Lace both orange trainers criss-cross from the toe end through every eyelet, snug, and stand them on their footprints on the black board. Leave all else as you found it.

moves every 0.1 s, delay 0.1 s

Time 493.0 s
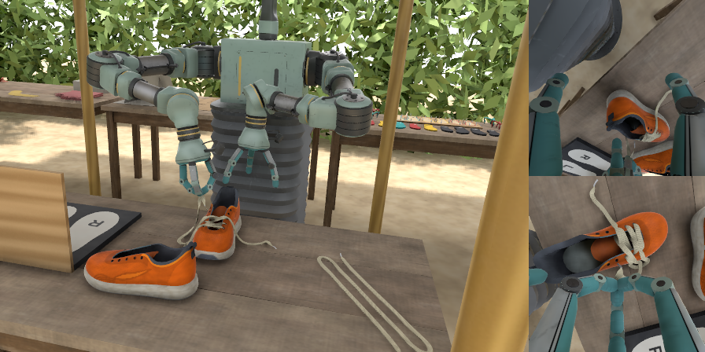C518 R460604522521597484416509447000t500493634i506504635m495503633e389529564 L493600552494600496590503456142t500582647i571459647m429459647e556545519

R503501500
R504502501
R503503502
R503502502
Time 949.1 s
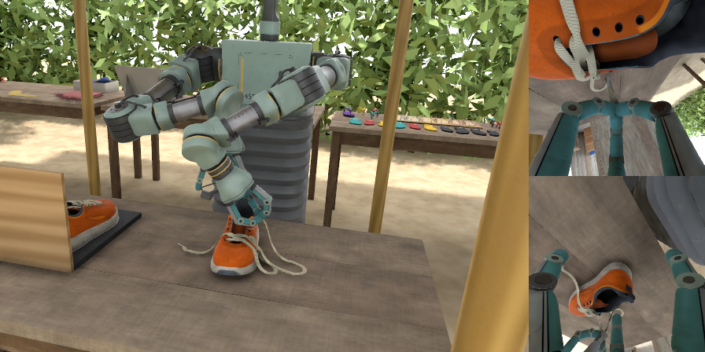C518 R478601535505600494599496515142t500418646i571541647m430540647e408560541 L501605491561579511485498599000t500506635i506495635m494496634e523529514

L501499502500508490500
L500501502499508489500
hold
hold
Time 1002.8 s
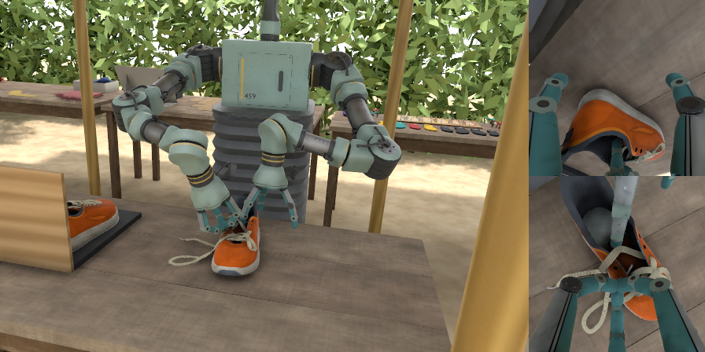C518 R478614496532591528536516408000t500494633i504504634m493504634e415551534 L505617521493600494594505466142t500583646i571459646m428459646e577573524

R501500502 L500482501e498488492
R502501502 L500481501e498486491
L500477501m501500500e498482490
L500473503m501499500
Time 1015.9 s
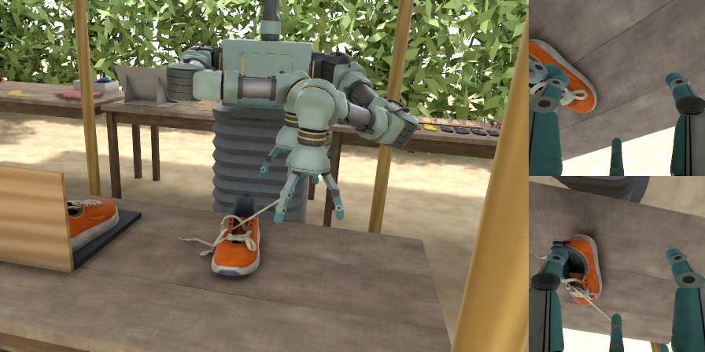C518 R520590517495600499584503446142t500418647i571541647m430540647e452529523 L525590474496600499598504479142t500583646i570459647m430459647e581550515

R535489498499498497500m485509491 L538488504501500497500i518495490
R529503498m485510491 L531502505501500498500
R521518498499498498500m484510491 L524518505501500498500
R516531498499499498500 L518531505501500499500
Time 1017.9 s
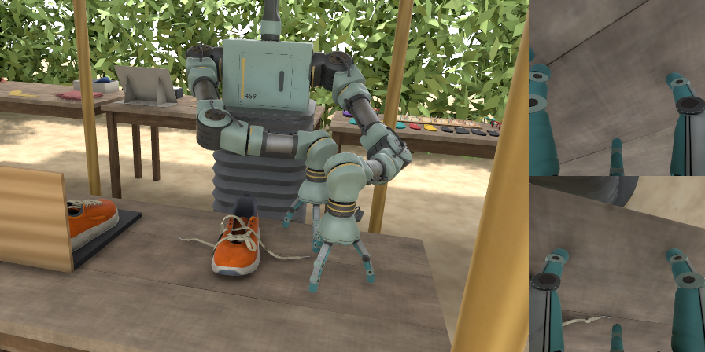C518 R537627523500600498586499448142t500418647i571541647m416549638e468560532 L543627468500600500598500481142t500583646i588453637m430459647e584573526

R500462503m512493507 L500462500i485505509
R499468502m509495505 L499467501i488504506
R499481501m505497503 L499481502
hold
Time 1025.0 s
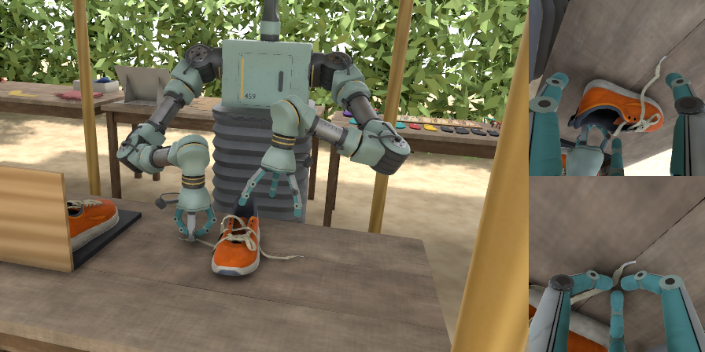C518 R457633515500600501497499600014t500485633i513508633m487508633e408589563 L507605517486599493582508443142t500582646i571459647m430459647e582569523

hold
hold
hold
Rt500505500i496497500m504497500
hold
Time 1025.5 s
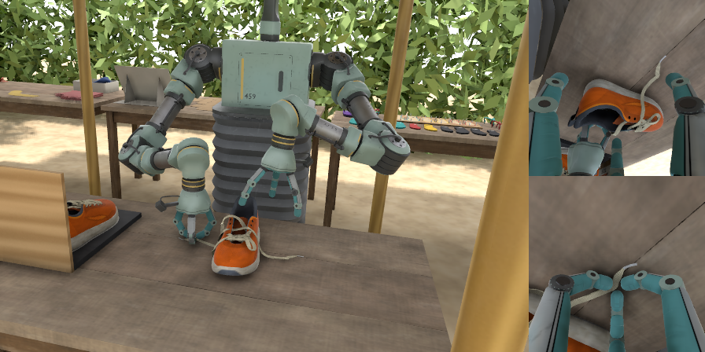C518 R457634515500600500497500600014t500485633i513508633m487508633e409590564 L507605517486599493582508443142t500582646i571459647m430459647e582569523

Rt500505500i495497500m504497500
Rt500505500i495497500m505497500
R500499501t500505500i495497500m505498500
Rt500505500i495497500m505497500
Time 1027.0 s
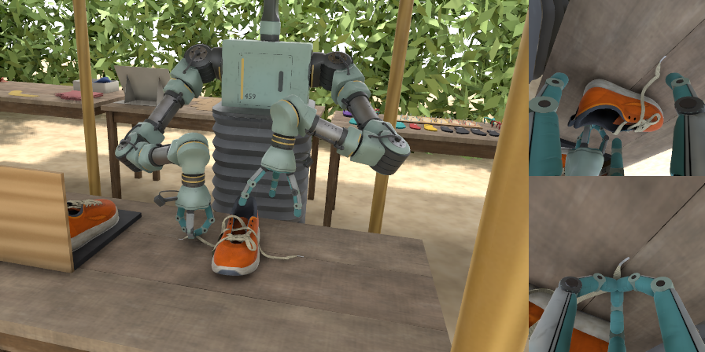C518 R456629515500600500509500600000t500493634i506504635m493504634e407587562 L507605517486599493582508443142t500582646i571459647m430459647e582569523

R489440472500527500500e487449465
R488437469500526500500e490446466
R487436467500526500500e493444469
R487435466500526500500e495442471
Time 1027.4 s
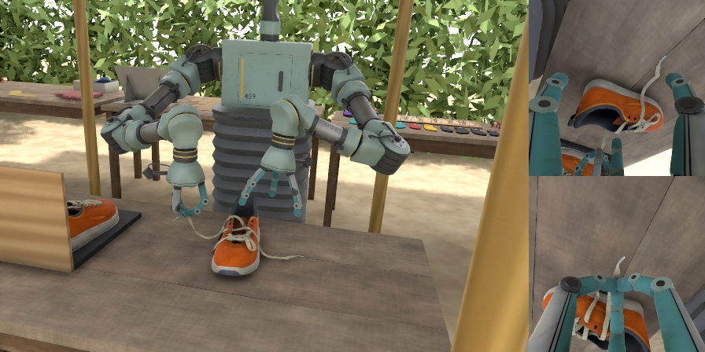C518 R452610505500600500539500592000t500493634i506504635m493504634e402571551 L507605517486599493582508443142t500582646i571459647m430459647e582569523

R487435466500526500500
R487436467500526500500 L500501502
R487439469500526500500 L500514502
R488443472500526500500 L500528502
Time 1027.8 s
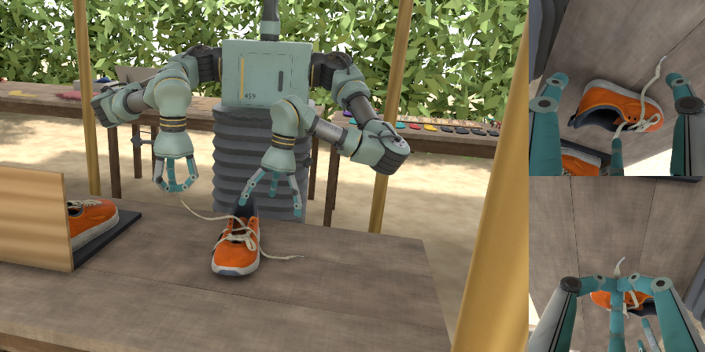C518 R448589494500600500565500576000t500493634i506504635m493504634e400551542 L507605517486599493582508443142t500582646i571459647m430459647e582569523

R490452480499526500500 L501534501
R492462488499526500500 L501530501e498529520
R493470495499526500500 L501523501e497524518
R493474499500526500500 L500521501
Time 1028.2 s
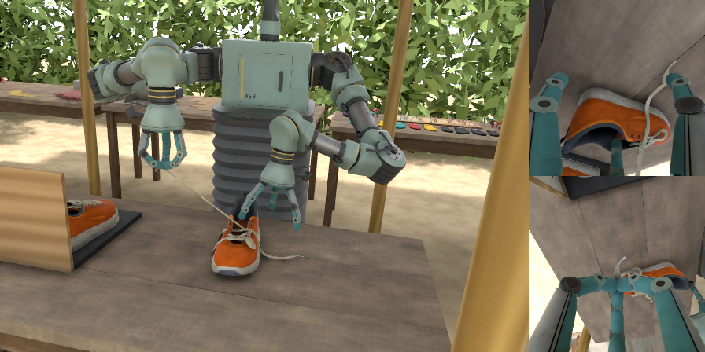C518 R444573487500600500585500553000t500493634i506504635m493504634e400534538 L507616517486599494581508443142t500582646i571459647m430459647e582578529

R493475500500526500500 L500520501
R493476500500526500500e499479500 L500520501
R493477500500526500500 L500516501m499501500
R494478500500525500500 L501511500
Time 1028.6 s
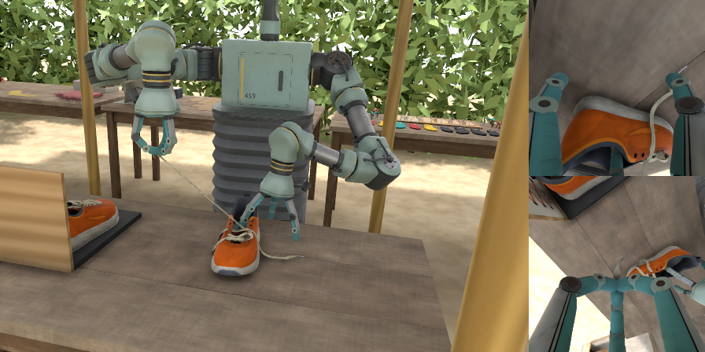C518 R442565486500600500597500525000t500493634i506504635m493504634e398525539 L507623517486599494581508443142t500582646i571459647m430458647e581584534

R496484500500518500500 L500506500
Rm508495494 L500503501
L500502501
hold
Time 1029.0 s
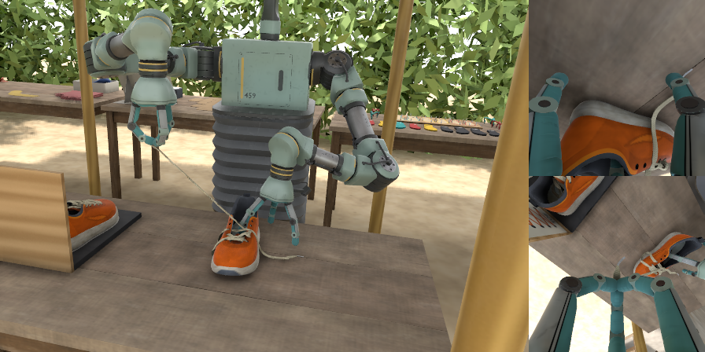C518 R440561486500600500600500505000t500493634i506504635m493504634e398519539 L507625517485599493581508442142t500582646i571459647m429458646e581587537

R500498501 L500501501
L500501501
L500502501
Lm500502501
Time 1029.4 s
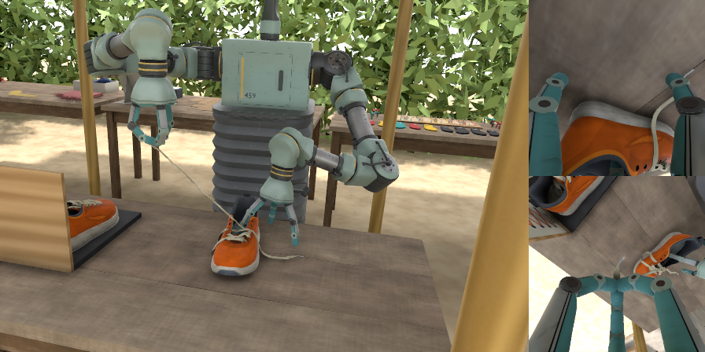C518 R440561486500600500600500505000t500493634i506504635m493504634e398519539 L507626517485599493581508442142t500582646i571459647m429458646e581587537

L501502500
L501503500
hold
Lm501503501
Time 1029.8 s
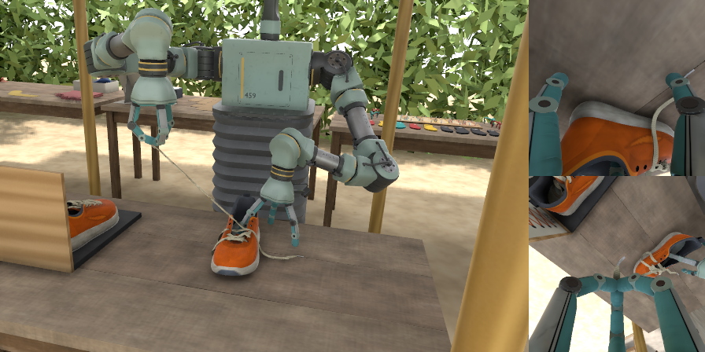C518 R440561486500600500600500505000t500493634i506504635m493504634e398519539 L507626517484598493581509442142t500582646i571459647m428458646e582588538

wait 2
Lm502504501
hold
R500498501500501500500t500509494i489493491m511493491
R499496501500502500500i488493490m512493491 Lm502504502
R498494500499504500500
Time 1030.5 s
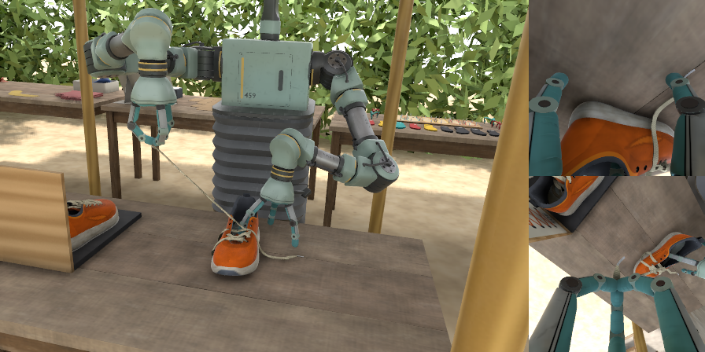C518 R440561486500600500600500505000t500493634i506504635m494504634e398519539 L507626517484598493581509442142t500582646i571459647m428458646e582588538

R497492500499504500500 Lm503504502
R496492500500504500500 Lm503505502
R496492500500504500500
R496493500500504500500 Lm503505502
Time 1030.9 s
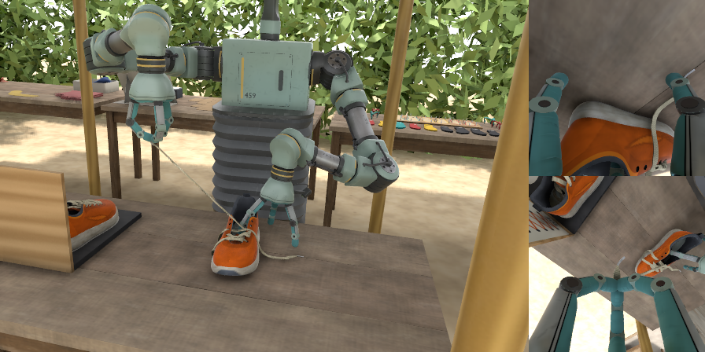C518 R439558486500600500600500501000t500493634i506504635m494504634e397517540 L507626517484598492581509442142t500582646i571459647m428458646e582588538

R497493501500504500500
R497492501500504500500 Lm504505502
R497492501500504500500
R497492500500505500500t500509493
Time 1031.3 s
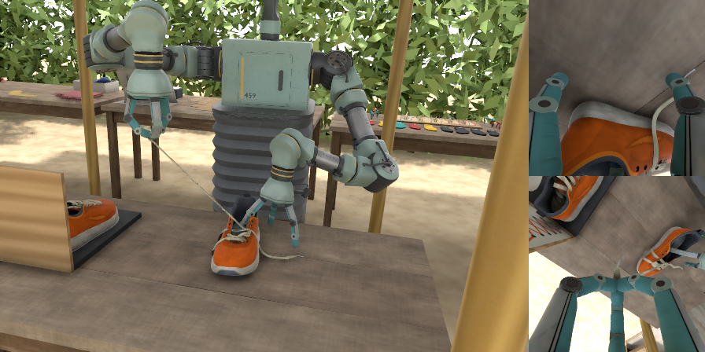C518 R438556486500600500600500496000t500493634i506504635m494504634e397515540 L507626517484598492581509442142t500582646i571459647m428459646e582588538

R497493500500504500500
R497493500500504500500 Lm504505503
R498493500500504500500
R498493500500504500500
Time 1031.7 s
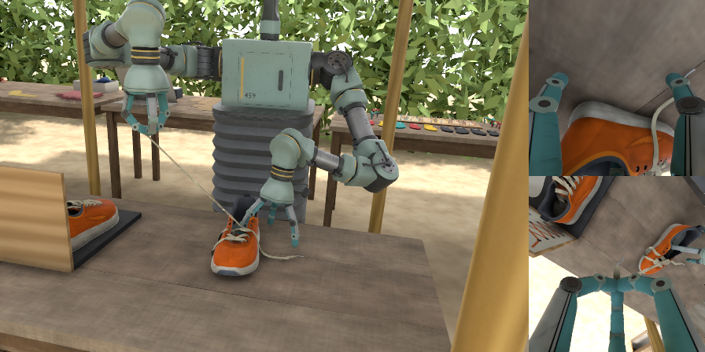C518 R437554485500600500600500491000t500493634i506504635m494504634e397513541 L507626517484598492581509442142t500582646i571459647m428459646e582588538

R498492500500504500500
R497492500500504500500
R497492501500504500500 Lm505506502
R497493501500504500500
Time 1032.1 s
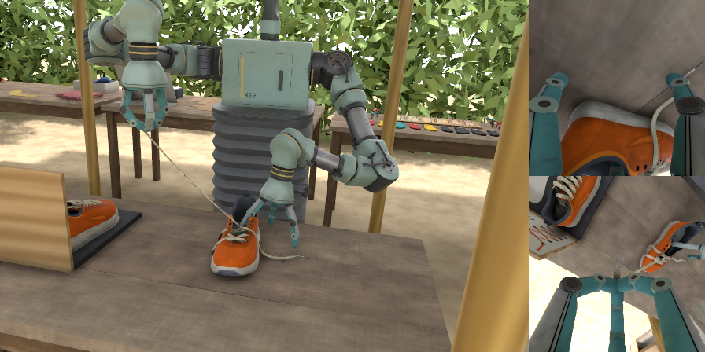C518 R436552485500600500599500486000t500493634i506504635m494504634e397511541 L507626517484598492581509442142t500582646i571459647m428459647e582588538

R497493501500504500500
R497493500500504500500 L501502501
R497492500500505500500
R497492500500505500500 Lm505506503
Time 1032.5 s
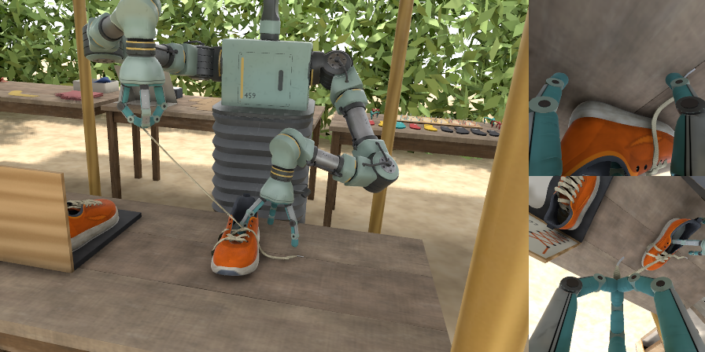C518 R434550485500600500598500481000t500493634i506504635m494504634e396509542 L507626517484598492581509442142t500582646i571459647m429459646e582588538

R498492500500504500500
R498493500500504501500
R498493501500504501500
R497493501500504500500
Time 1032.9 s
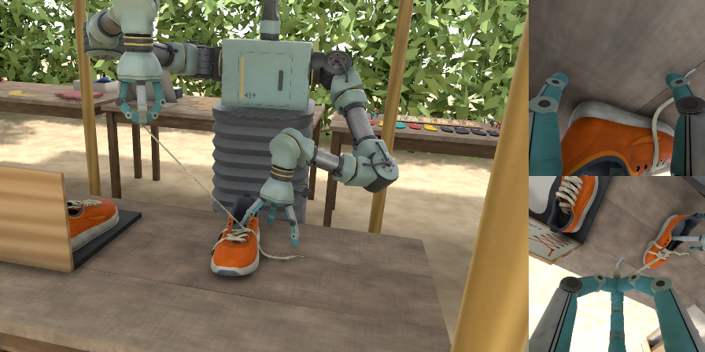C518 R433548485500600500597500476000t500493634i506504635m494504634e397507542 L507626517484598492581509442142t500582646i571459647m428459646e582588538

R497492500499504500500
R496492500499504500500
R496491500500504500500m511492490
R501500502500499500500 L500498501500500500500m507506504
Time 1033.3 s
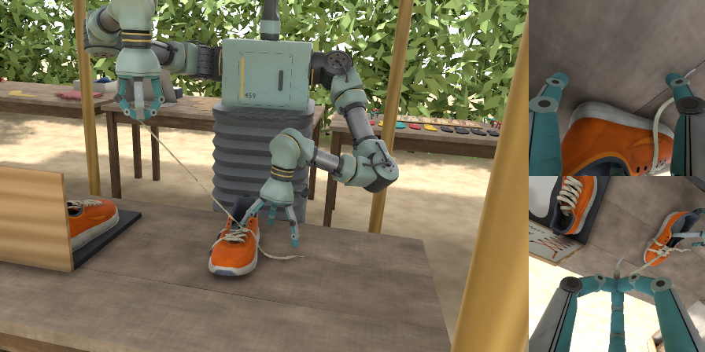C518 R433546485500600500596500472000t500493634i506504635m494505634e396506542 L507626517484598493581509442142t500582646i571459647m427458646e582588538

Lm508506504
Lm510507505
hold
Lm507504503
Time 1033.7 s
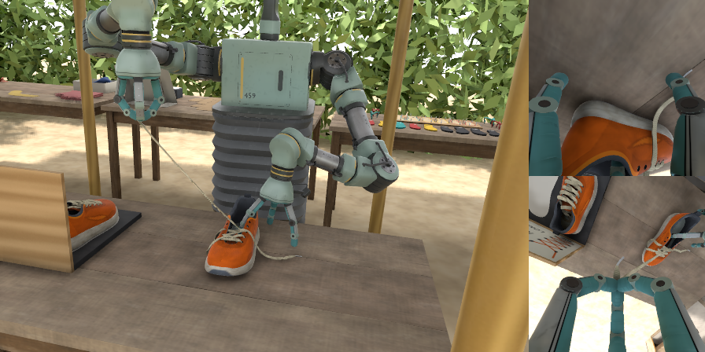C518 R433547485500600500596500473000t500493634i506504635m494505634e396506543 L507626517483598492581509442142t500582646i571459647m429461647e582588538

hold
Lm507503502
hold
Lm506502502
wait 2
Lm505502501
R501501502500501500500 Lm505501501
R501518504500511501500 L501494502
R502539507501522502500 L501486502
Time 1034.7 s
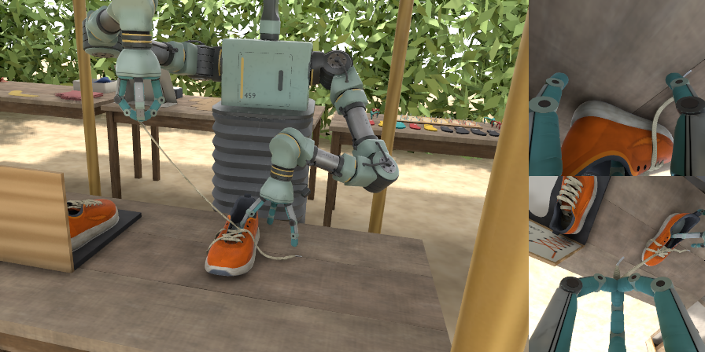C518 R433547485500600500596500473000t500493634i506504635m494505634e396506543 L507626517483598492581509442142t500582646i571459647m430460647e582588538

R502557510501531503500 L501479501
R502563510501534504500 L501476500m503500501
R504563511500535504500 L501469500
R507562512500536504500 L500460501m502500501e500470476
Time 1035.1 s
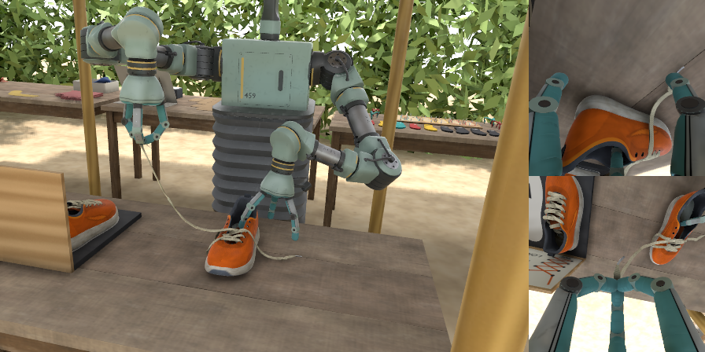C518 R433563487497600501584503446000t500493634i506504635m494505634e394513543 L507621517484598492581509442142t500582646i571459647m432460647e582584534

R513559513499536505500e505529494 L500453501m501500501e499463472
R519556514499536505500 L500452503m498499499e498461473
R528552515498535505500 L498463516501497498500m496499499
R536547516498535505500 L497477532503494496500
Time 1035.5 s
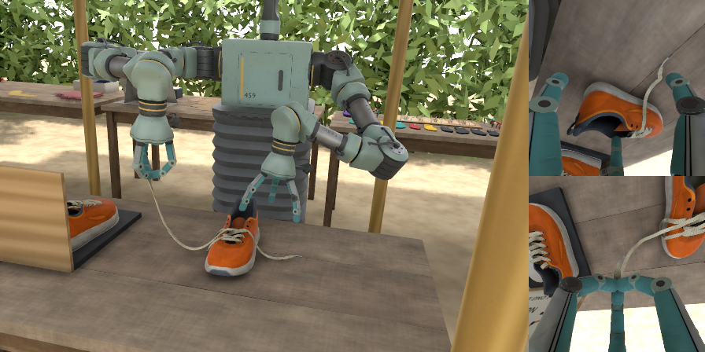C518 R437584491492600503554507416000t500493634i506504635m494505634e394522541 L507607517484598492581509442142t500582646i571459647m433460648e582572526

R544541516497535505500 L496489545504491494500
R549536515497535505500 L496494548504491493500
R554531514497536505500 L498496536503493495500e482482487
R556526512497534505500 L499498520502496497500e489493494
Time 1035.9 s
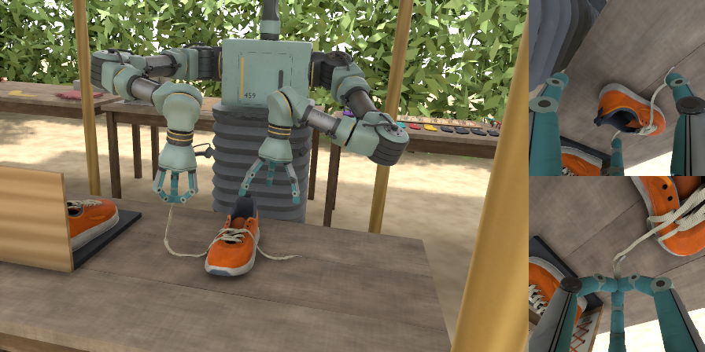C518 R450599495488599505516507402000t500493634i506504635m494505634e403526536 L506601529490599494586506449142t500582646i571459647m429459647e578561518

R542516508497525504500 L500499507e496502500
R524507504498514502500
hold
hold
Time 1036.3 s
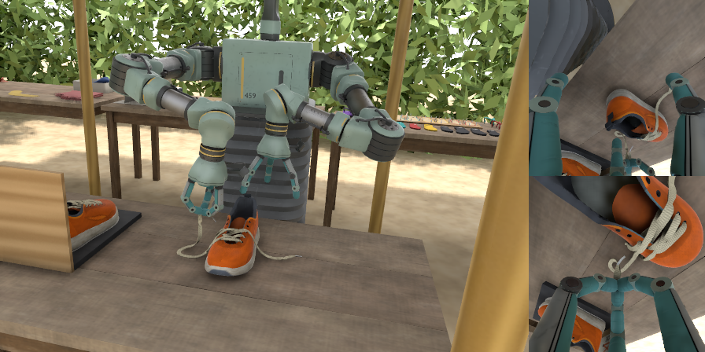C518 R465607498484599507484504401000t500493634i506504635m494505634e417528529 L506601534493600496588504453142t500582646i571459647m429459647e575559516

hold
hold
hold
hold
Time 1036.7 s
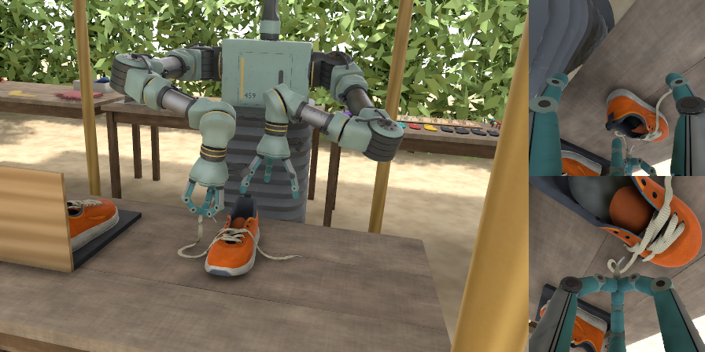C518 R465607498485599507483504402000t500493634i506504635m494505634e417528529 L506601534493600496588504453142t500582646i571459647m429459647e575559516

hold
hold
R500498499499489497500
R500497497499478494500
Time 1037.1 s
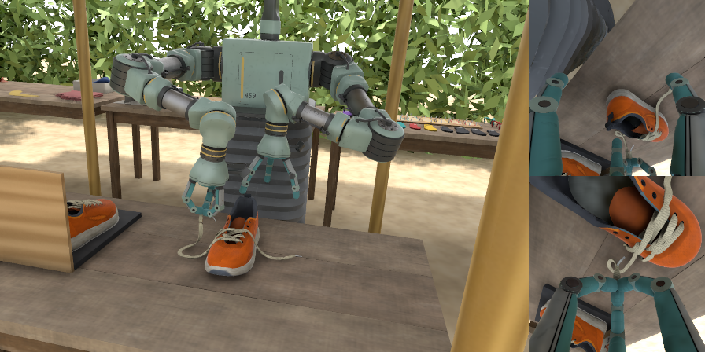C518 R465607498485599507483504402000t500493634i506504635m494505634e417528529 L506601534493600496588504453142t500582646i571459647m429459647e575559516

R502497495498470492500
R504498495497468491500
R508500496496467492500
R510501497495467492500
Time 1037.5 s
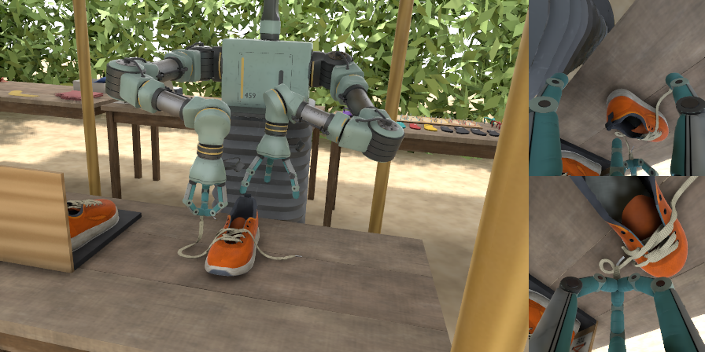C518 R466606496493600500516502401000t500493634i506504635m494505634e413531531 L506601534493600496588504453142t500582646i571459647m429459647e575559516

R513503498495467493500
R515504499494469494500
R511503500496478496500
R506501500497488498500
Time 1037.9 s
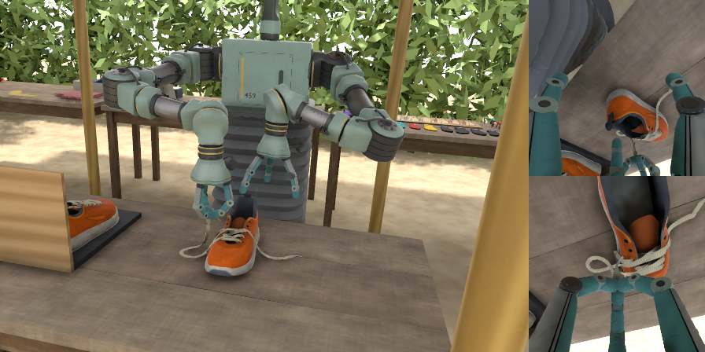C518 R471608494502600493552493415000t500493634i506504635m494505634e410537533 L506601534493600496588504453142t500582646i571459647m429459647e575559516

hold
R501499501
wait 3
R501499501
R503500501
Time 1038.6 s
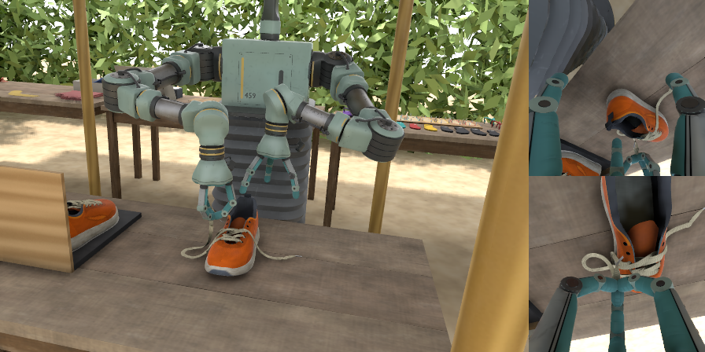C518 R472608494503600492557491418000t500493634i506504635m494505634e409539534 L506601534493600496588504453142t500582646i571459647m429459647e575559516

R504500501
R505500501
R505500501
R504501501
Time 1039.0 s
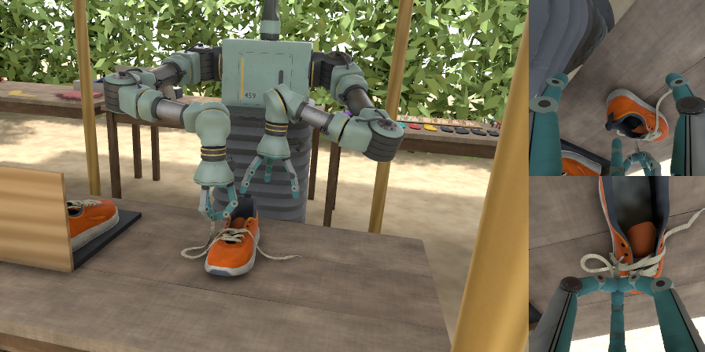C518 R473608494503600492557491418000t500493634i506504635m494505634e410539533 L506601534493600496588504453142t500582646i571459647m429459647e575559516

R504501502
R503502502
R504501502
R503501502
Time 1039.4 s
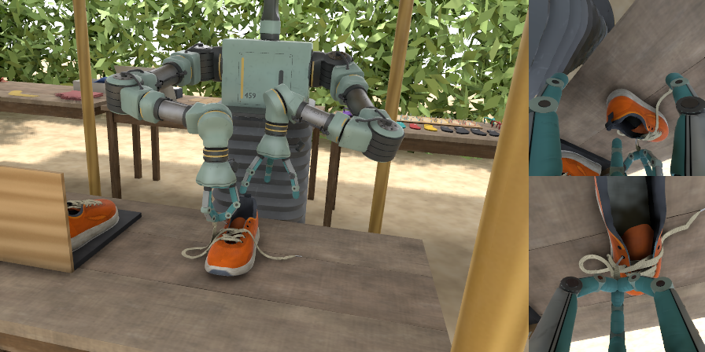C518 R474609494503600492557491418000t500493634i506504635m494505634e411540533 L506601534493600496588504453142t500582646i571459647m429459647e575559516

hold
R501500501
hold
hold
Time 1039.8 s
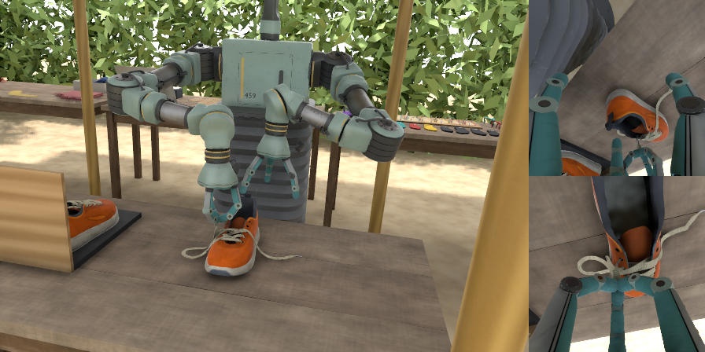C518 R475610494503600492557491418000t500493634i506504635m494505634e412540533 L506601534493600496588504453142t500582646i571459647m429459647e575559516

hold
R500499502500500499500e498505502 L499504488500499500500
R500499502499501498500e496506503 L498510474500497500500
R499499502499501497500e495509504 L497515463500496500500
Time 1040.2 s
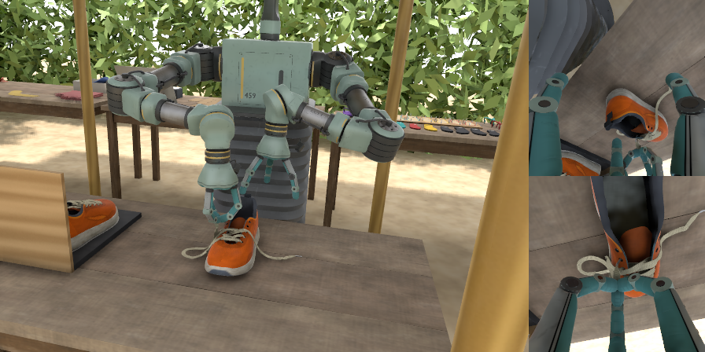C518 R475610494504600492557491418000t500493634i506504635m494505634e412540533 L506601532493600496588504453142t500582646i571459647m429459647e575559517

R499499502498502497500e494507504 L497517462500495500500
R499500502498502497500 L498522474
R500499503497502496500 L499527487
R500500503496503494500 L500526498
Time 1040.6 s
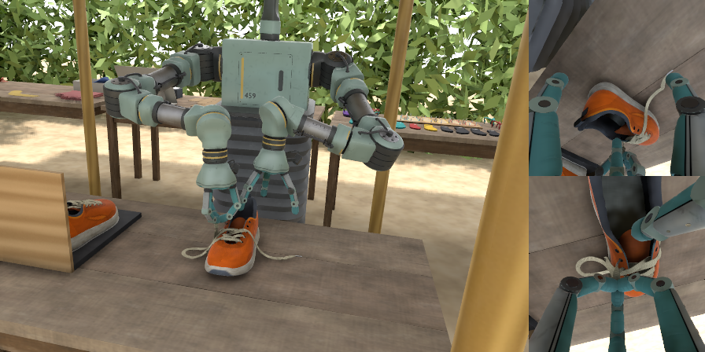C518 R475610494507599490555487417000t500493634i506504635m494505634e410543534 L505608520493600496590504457142t500582646i571459647m429459647e576566520

R499500503495503493500 L500521501
R499501504495503493500 L500515501
R499500503495503493500 L500514501
R500500503495504493500 L500514501
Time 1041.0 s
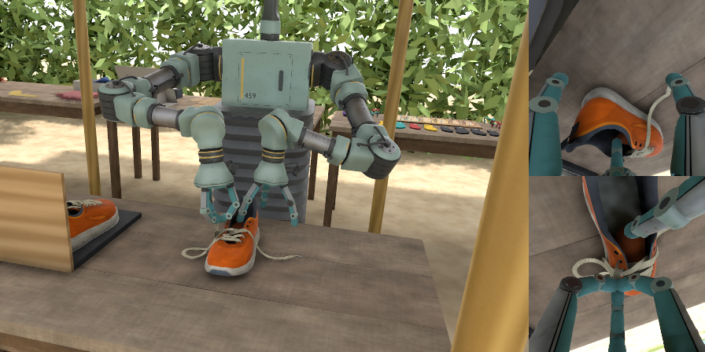C518 R475611495514598484551479416000t500493634i506504635m494505634e405545537 L505616520493600495590504457142t500582646i571459647m429459647e577573524

R499500503495504493500 L500514501e499516511
R500501503494504492500 L500511501m500500499
R500501504494505491500 L500508501
R501502504493505490500 L500504501
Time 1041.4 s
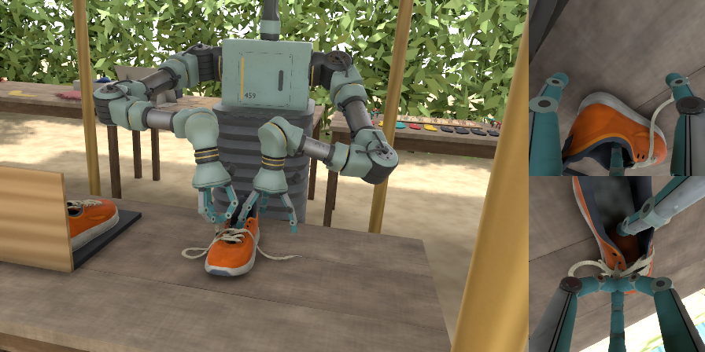C518 R475611495521595477544469416000t500493634i506504635m494505634e401549541 L505620520493600495590504457142t500582646i571459647m430459647e577577527

R501502504493505490500 L500502501
R503502503
R503502503497502496500
R503501503
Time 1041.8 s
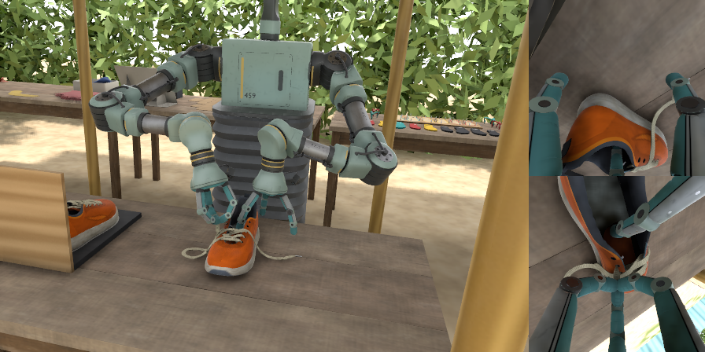C518 R476612496529590469537459416000t500493634i506504635m494505634e396554546 L505621520493600495590504457142t500583646i571459647m429459646e577579528

Lm499501501
hold
hold
hold
R502500502
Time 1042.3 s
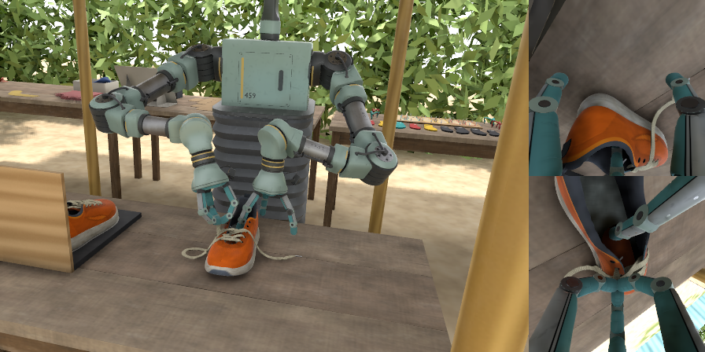C518 R476613497530590468536459416000t500493634i506504635m494505634e396555547 L505621520493600495590504457142t500583646i571459647m429459647e577579528

R503501503
R504502504
R504502504
R504502504
R504501504
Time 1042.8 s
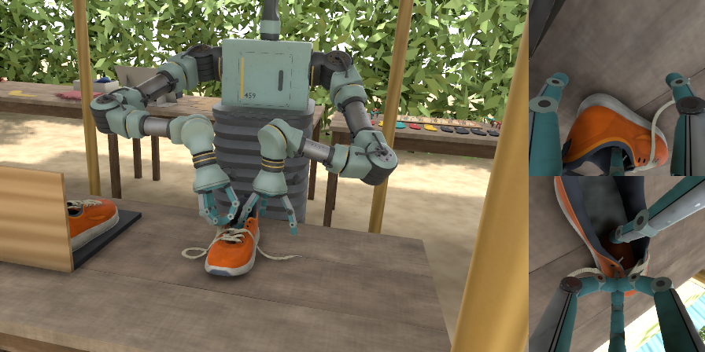C518 R477613497530590468536459416000t500493634i506504635m494505634e396556547 L505621520493600495590504457142t500583646i571459647m429459647e577579528

Lm500501499
R501500502 L500498501
L500494501
L500489501
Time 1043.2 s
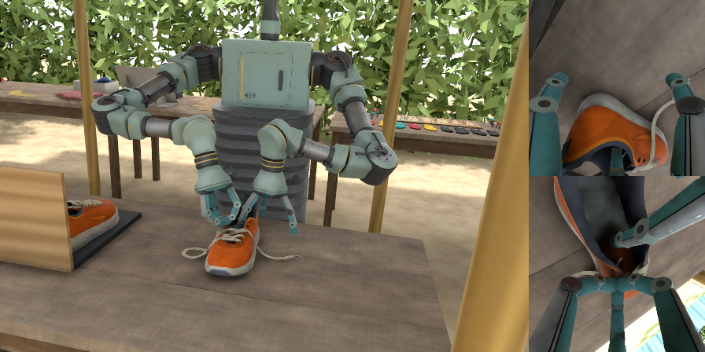C518 R478614498530590468536459416000t500493634i506504635m494505634e397557547 L505621520493600495590504457142t500583646i571459647m429459646e577579528

L501485501
L501484501
L501484501m500500501
R501498501 L500484501
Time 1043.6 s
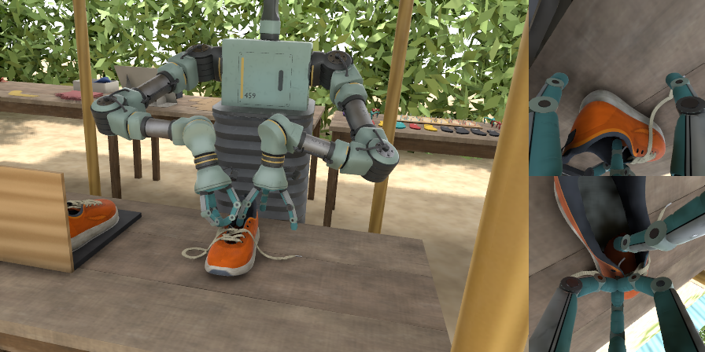C518 R478614498530590468536459416000t500493634i506504635m494505634e397557547 L505617520493600495590504457142t500583646i571459647m428459646e577575526

L500483501
L500482501m502501501e498489492
L500478501m501500500
L500474503m501500500
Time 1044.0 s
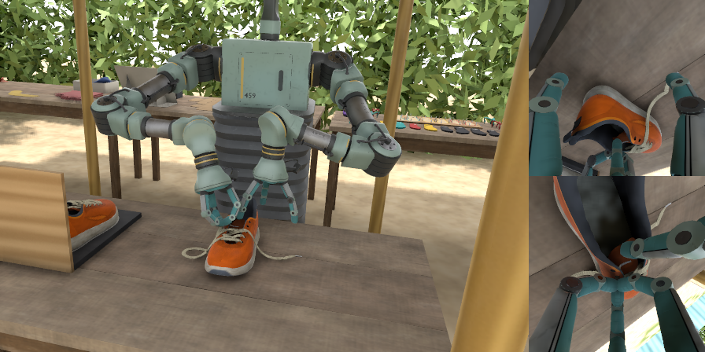C518 R478614498530590468536459416000t500493634i506504635m494505634e397557547 L505612520493600495590504457142t500583646i571459647m428459647e577570522

L501474514500502500500
L502477528500503500500
L503481538500504500500
L503483539500504500500e494486493
